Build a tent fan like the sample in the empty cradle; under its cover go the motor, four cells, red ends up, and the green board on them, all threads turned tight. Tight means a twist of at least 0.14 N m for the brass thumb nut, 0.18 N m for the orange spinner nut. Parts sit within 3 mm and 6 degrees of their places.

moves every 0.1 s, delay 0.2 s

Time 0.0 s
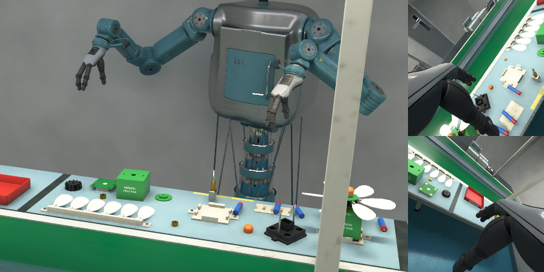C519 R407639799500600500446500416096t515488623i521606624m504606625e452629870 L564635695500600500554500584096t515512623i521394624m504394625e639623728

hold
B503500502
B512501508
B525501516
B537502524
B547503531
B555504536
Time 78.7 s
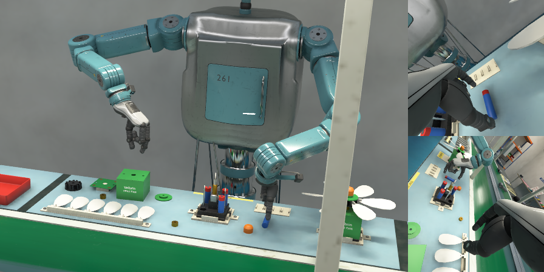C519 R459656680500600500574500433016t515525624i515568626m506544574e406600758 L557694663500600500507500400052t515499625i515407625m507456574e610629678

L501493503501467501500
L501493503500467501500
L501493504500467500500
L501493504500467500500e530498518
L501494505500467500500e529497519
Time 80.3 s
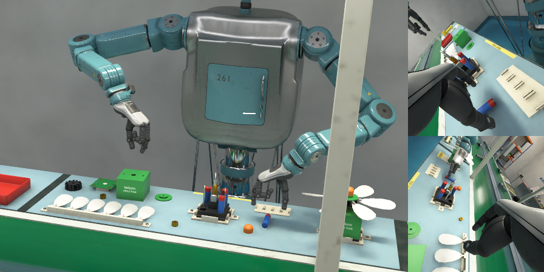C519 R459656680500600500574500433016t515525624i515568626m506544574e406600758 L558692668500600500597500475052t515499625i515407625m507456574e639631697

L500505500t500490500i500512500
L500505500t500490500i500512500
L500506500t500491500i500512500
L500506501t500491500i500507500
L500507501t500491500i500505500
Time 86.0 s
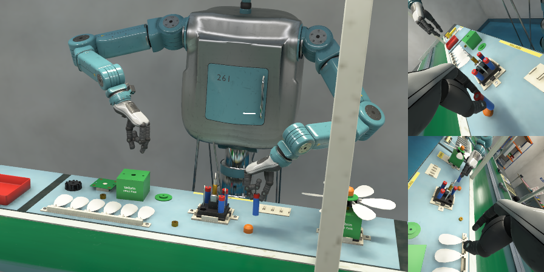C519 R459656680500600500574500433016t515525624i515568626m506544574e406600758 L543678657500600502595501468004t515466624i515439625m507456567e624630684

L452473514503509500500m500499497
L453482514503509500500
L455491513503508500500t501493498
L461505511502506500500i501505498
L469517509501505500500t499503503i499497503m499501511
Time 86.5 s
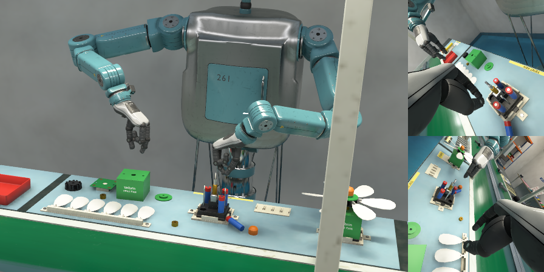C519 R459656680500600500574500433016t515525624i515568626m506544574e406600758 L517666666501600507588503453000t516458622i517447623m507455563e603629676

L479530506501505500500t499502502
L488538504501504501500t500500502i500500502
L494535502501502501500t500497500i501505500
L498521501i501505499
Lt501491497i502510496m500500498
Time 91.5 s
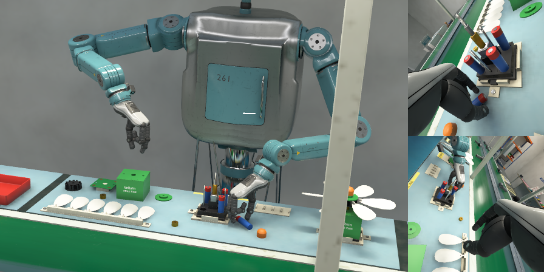C519 R459656680500600500574500433016t515525624i515568626m506544574e406600758 L537703663500600500587500549019t515477624i515429625m506456574e624646705

hold
Lt500496500i500504500
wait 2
Lt500497500i500504500
Lt500497500i500504500
Li500504500
Lt500497500i500504500
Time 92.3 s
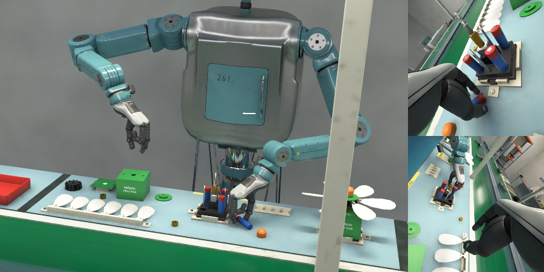C519 R459656680500600500574500433016t515525624i515568626m506544574e406600758 L537703663500600500587500549012t515472624i515433626m506456574e624646705

Lt500497500i500504500
Lt500497500i500504500
Lt500497500i500505500
Lt500500499i500501500
Li500501499m500500499
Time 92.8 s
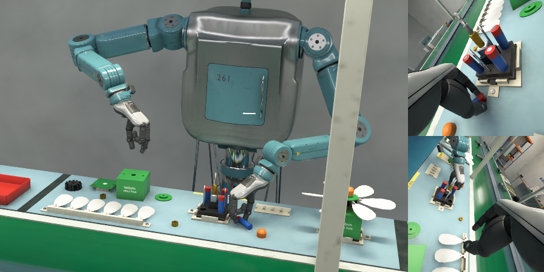C519 R459656680500600500574500433016t515525624i515568626m506544574e406600758 L537703663500600500587500549007t515469624i515438626m506456574e624646705

Lm500500498
L500499500t500498500i500502499
L500496499
L501493498
L503489496
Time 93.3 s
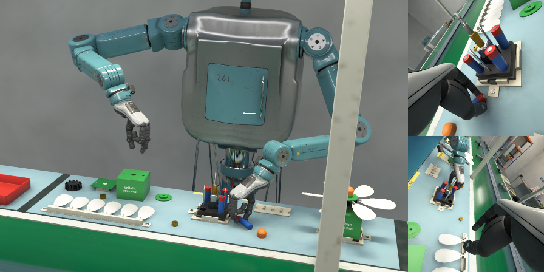C519 R459656680500600500574500433016t515525624i515568626m506544574e406600758 L537703663500600500587500549007t515470624i515439625m506456573e624646704

L504486494t500499500
L505485492
L506486490
L507488488
L509490486t500498500
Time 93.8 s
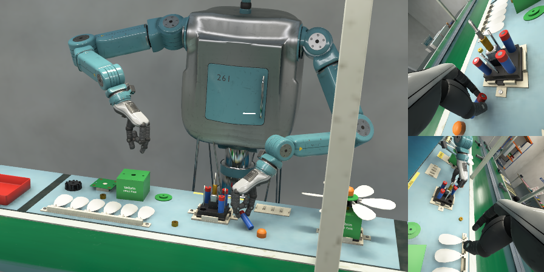C519 R459656680500600500574500433016t515525624i515568626m506544574e406600758 L539696660500600500587500549007t515470624i515439625m506456572e626643702

L509493486
L509496485
L509499486
L509500488
L506500491
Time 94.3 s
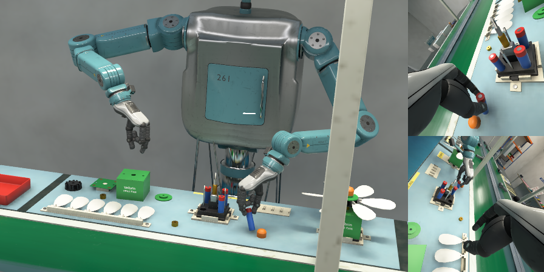C519 R459656680500600500574500433016t515525624i515568626m506544574e406600758 L543692653500600500587500549007t515470625i515439625m506456572e628640698

hold
hold
hold
Lt500499500i500501500
Lt500499500i500501500
Lt500501500i500499500
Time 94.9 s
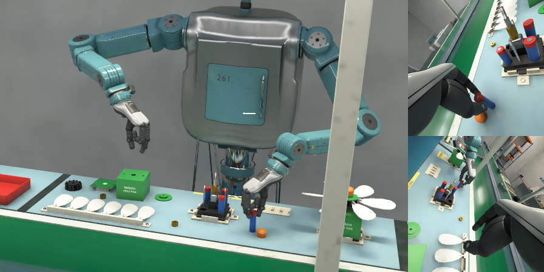C519 R459656680500600500574500433016t515525624i515568626m506544574e406600758 L545692650500600500587500549007t515470625i515439626m506456572e628639697

Lt500502500i500498500
Lt500503500i500497500
hold
Lt500501500i499497500m500500501
hold
Lt501499500m500500501
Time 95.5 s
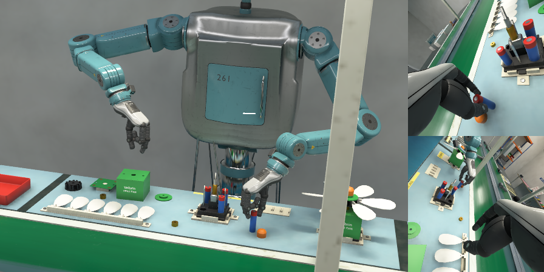C519 R459656680500600500574500433016t515525624i515568626m506544574e406600758 L545692650500600500587500549012t515473625i515436625m506456573e628639697

L501501499i500499500m500500501
L502501499
hold
hold
hold
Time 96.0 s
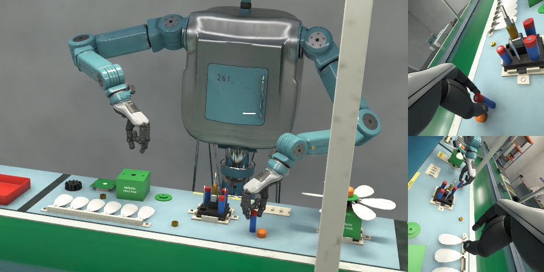C519 R459656680500600500574500433016t515525624i515568626m506544574e406600758 L545693649500600500587500549011t515472625i515435625m506456574e629639697

hold
Lt500493500i501505500
hold
Li500505500
Lt500497499i500503499
Lt501492497i501508497m500500498
Lt501486495i502513495m500500497
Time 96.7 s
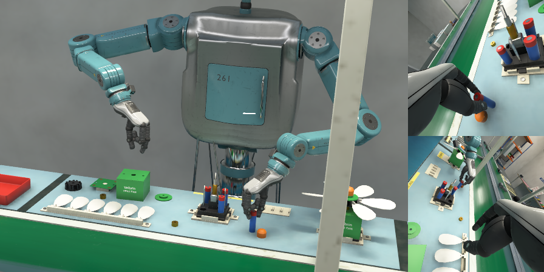C519 R459656680500600500574500433016t515525624i515568626m506544574e406600758 L545692649500600500587500549006t515468625i515438626m506456574e629639697

L500495500t501484495i502514495m500500497
L499486501t501485495m500500497
L496475502m500500497
L491465504500502500500m500500497
L482460508500504500500m500500497
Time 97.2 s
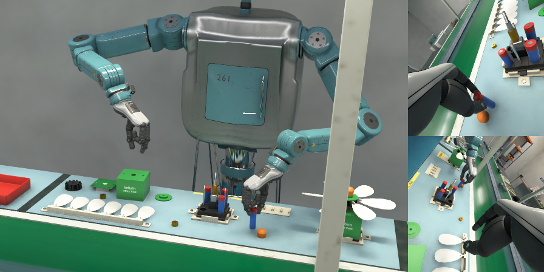C519 R459656680500600500574500433016t515525624i515568626m506544574e406600758 L545687650500600500587500549004t515466624i515439625m506456570e629638696

L473461513500505500500
L465467518500506500500m500500497
L460474520501506500500
L457484521501506500500m500500497
L456494521500506500500
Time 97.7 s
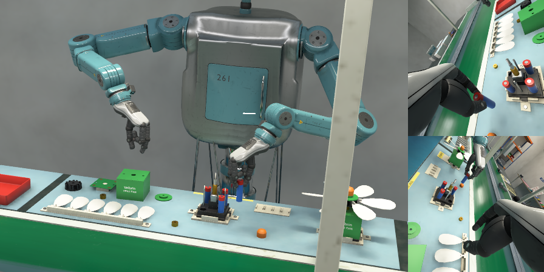C519 R459656680500600500574500433016t515525624i515568626m506544574e406600758 L531669658500600500591500541004t515466624i515439625m507456566e620637689

L459504520500505500500
L465514517500504501500m500499498
L474524513500503501500
L484531509500503500500
L491531505
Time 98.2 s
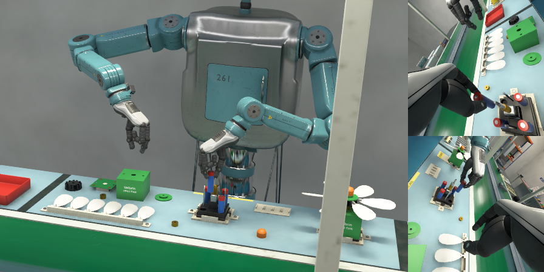C519 R459656680500600500574500433016t515525624i515568626m506544574e406600758 L512673668500600500594500534004t515466624i515439625m507455563e604642689

L496526502
L500517500
L501508500
hold
hold
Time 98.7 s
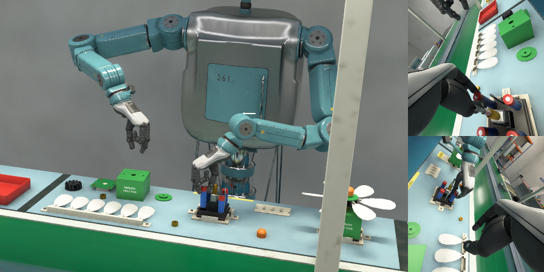C519 R459656680500600500574500433016t515525624i515568626m506544574e406600758 L509684669500600501595500532004t515466624i515439625m507455562e602644692

hold
L501504500500500501500
L502509500500500502500
L501512500
L500512500
L500508500
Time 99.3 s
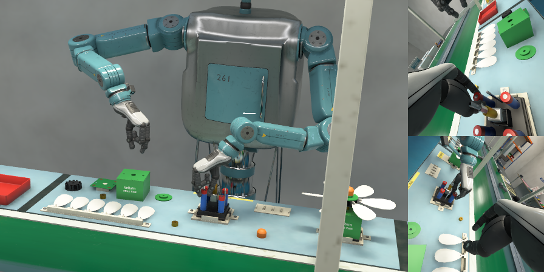C519 R459656680500600500574500433016t515525624i515568626m506544574e406600758 L510687669498600501595501532004t515466624i515439625m507455562e603645694

hold
hold
hold
Rt500496501i500506501m500500504
Rt500485502i501517502m499502520
Rt500472501i501528500m498523542
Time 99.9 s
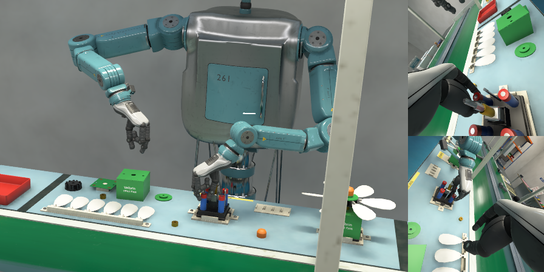C519 R459656680500600500574500433017t515524624i515569626m506543575e406600758 L510689669499600501595501532004t515466624i515439625m507455562e603645694

Rt500470499i505528498m497555545
Rt500477497i504519497m499553529
Ri505510498m500538509
Rm501518500
Rm500509499
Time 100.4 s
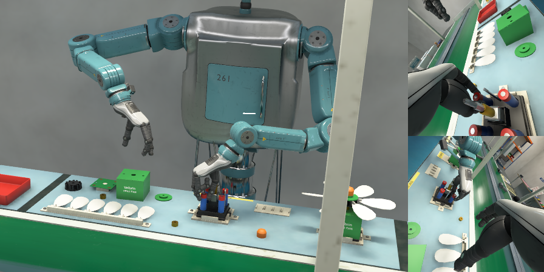C519 R459656680500600500574500433096t515490624i520604625m504598626e406600758 L510689669499600501595501532004t515466624i515439625m507455562e603645694

hold
R499500501t500506502i500498501m500498500 Lt502490497i502511497
R495504506500497500500t500506501i500495501m500495500 Lt501497499i501504499
R490508512500493500500t500505501 Lt500501500i500499500
R485513518500484500500i500496500m500496500 Lt500501500
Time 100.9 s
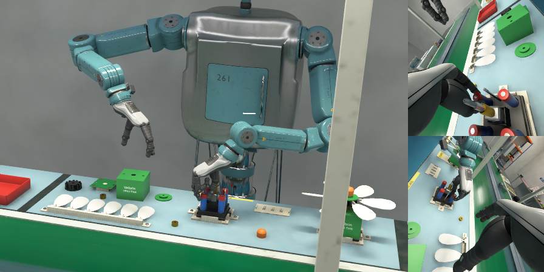C519 R458657681500600500575500434096t515492624i521603625m504604626e406600759 L510689669498600501595501532005t515466624i516438625m507455562e603645694

R482515522500476500500t500504501i500497501m500499500 L500499501t500502500i500499500
R482516522500471500500t499500500i500499500m500498500 L500492501t501503500i500498500
R483515520500469500500t500499500 L501483501t501508500i500495500m500500502
R484514519500468500500 L505478499t501509500m500503504
R485513518500468500500 L510477497t501508500i500498500m500502507
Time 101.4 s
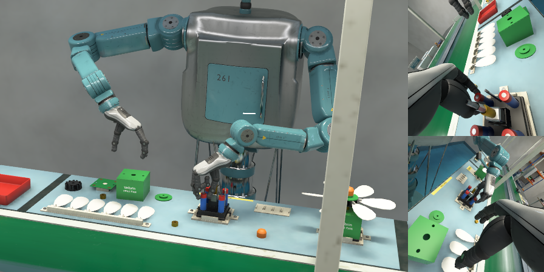C519 R450664692500600500595500470089t515495625i521598626m504600625e406600762 L510686669498600501595501532010t514470624i515434625m507455563e603645693

R486513517500469501500 L521477495t501504500m500502508
R486513516500469501500 L532479492500501500500t501500500m500500506
R486513516500469501500 L541480490500502500500t500498500m500499504
R486513516500469500500 L546480489500502500500m500500502
R486513516500469500500 L548480488500502499500m500499502
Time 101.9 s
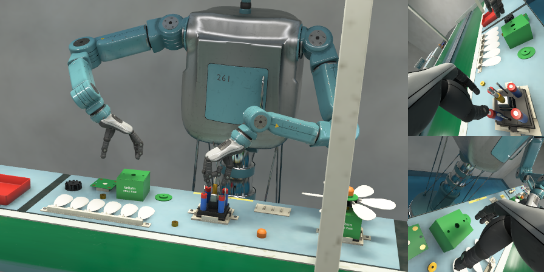C519 R443671701500600500596500526090t515494625i521599625m504599625e407604758 L522674666498600500595502531016t516476624i515432626m507457572e615640690

R486513517500469501500 L548481488500503499500
R486513517500469501500e502502492 L548482488500503499500
R486514517501469501500 L548483488500502499500
R485516518500469500500 L548483488500502499500
R484518519500469500500 L548484489500502500500
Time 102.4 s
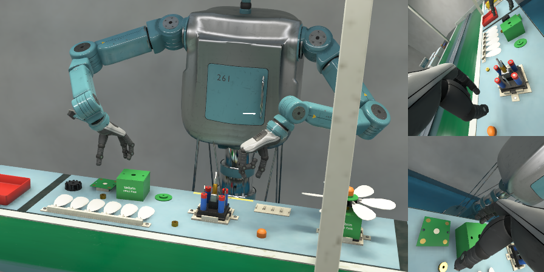C519 R436678711500600500567500574090t515494625i521599625m504599625e409606754 L547664658499600500596501527016t515475624i516432625m507456574e637628691

R483520520500472501500 L546485490500502500500
R485522518500477501500 L542487490
R490521513500486500500 L532490492500501499500
R495519506 L522493494
R498511502 L511496497
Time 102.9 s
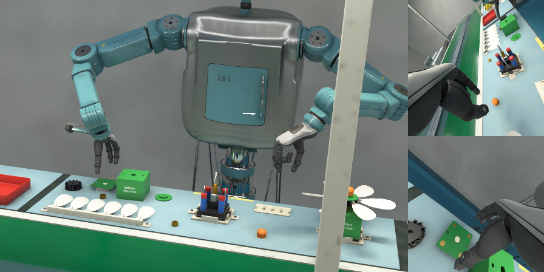C519 R429689720500600500529500596090t515494625i521599625m504599625e409609755 L569657652499600499597501524016t515475624i516432625m507456574e652615696

L504499499
R500500500
hold
hold
R500506499
R500513499
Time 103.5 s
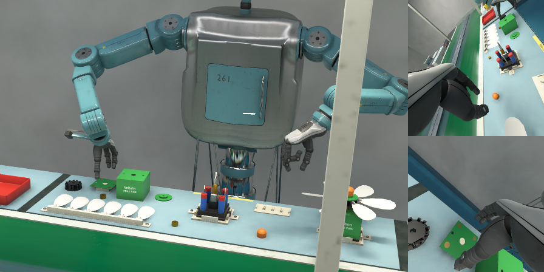C519 R428691721500600500529500596090t515494625i521599625m504599625e410610755 L572656651500600499597500524016t515475624i516432625m507456574e654613697

R500518500
R501520500
R501518500
R500514500500500501500
R499508500
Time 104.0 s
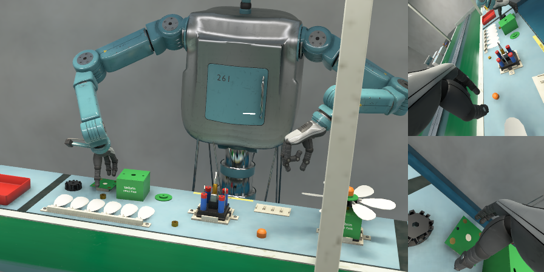C519 R428700720500600500529500596090t515494625i521599625m504599625e412614753 L572656651500600499597500524016t515475624i516432625m507456574e654613697

R500503500
hold
hold
Rt500504500i500495500m500495500
hold
Rt500504500i500495500m500495500
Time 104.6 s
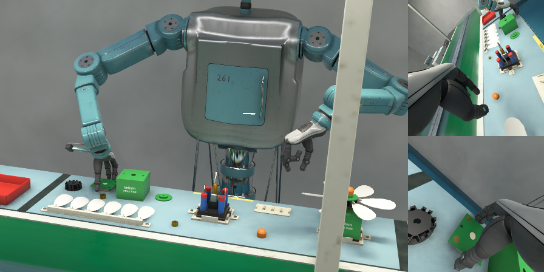C519 R428702720499600500529500596088t515495625i521597626m504598625e413615752 L572656651500600499597500524016t515475624i516432625m507456574e654613697

Rt500503500i500496500m500495500
Rt500503500i500495500m500495500
Rt500503500i500495500m500495500
Rt500503500i500495500m500495500
Rt500498500i500501500m500495500
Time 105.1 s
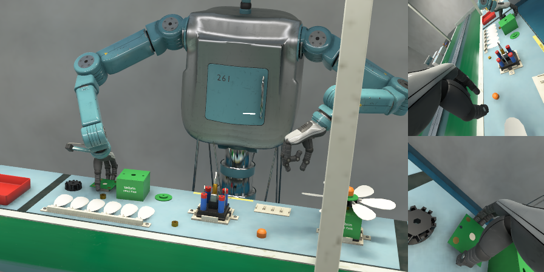C519 R428702720499600500529500596074t515500625i521590625m504590625e413615752 L572656651500600499597500524016t515475624i516432625m507456574e654613697

Rt500502500i500499500m500500499
Rt500504500i500498500m500501500
R500494500
R500485500m500499500
R503473498m500498500
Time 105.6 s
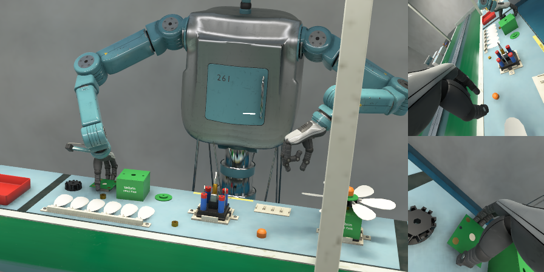C519 R428701720499600500529500596073t515501624i521589625m504590625e413615752 L572656651500600499597500524016t515475624i516432625m507456574e654613697

R507461496
R514454494
R522452490e496485495
R529456487501499500500e500490487
R536462484
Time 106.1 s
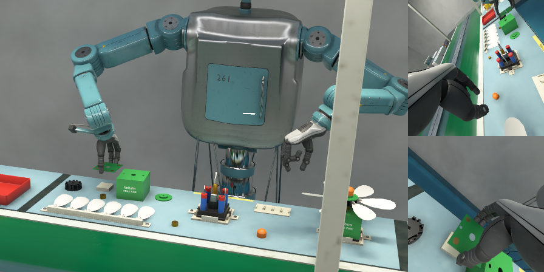C519 R434681717499600499529501596073t515500624i521589625m504589625e409608754 L572656651500600499597500524016t515475624i516432625m507456574e654613697

R541469481
R545474479500499499500e512503467
R547479479e514496461
R548483478e518495458
R549486477e523495457
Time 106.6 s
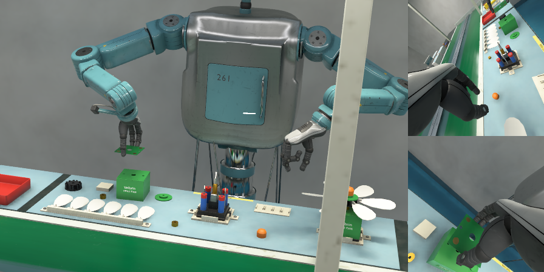C519 R455665707499600500527500596073t515500624i521589625m504589625e413607739 L572656651500600499597500524016t515475624i516432625m507456574e654613697

R550490477500499500500e528496457
R551493477e532499459
R551495477500499499500e536503462
R551497477
R550499477
